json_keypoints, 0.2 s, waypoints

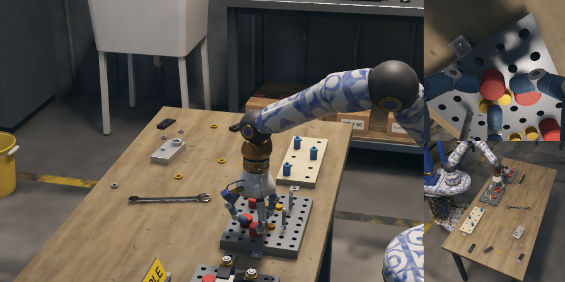R 514 -64 47, 1 1 -100, 20 -98 -1, 36, tips 0 -26 132, 23 13 132, -22 13 132. Base. Camera 597 1322 944, 1 -90 -44, -100 0 -2
{"arm": {"points": [512.6, -65.2, 167.3, 508.1, -36.1, 47.7, 519.5, -90.9, 47.0], "thumb": [0.0, -25.9, 132.5], "index": [22.5, 13.3, 132.2], "middle": [-22.2, 13.2, 132.4]}, "base": [0.0, 0.0, 0.000]}

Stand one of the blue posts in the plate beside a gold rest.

{"arm": {"points": [508.1, -75.8, 199.1, 503.2, -50.5, 79.4, 515.1, -97.7, 78.8], "thumb": [0.0, -23.9, 132.4], "index": [21.5, 12.3, 132.2], "middle": [-21.2, 12.2, 132.4]}}
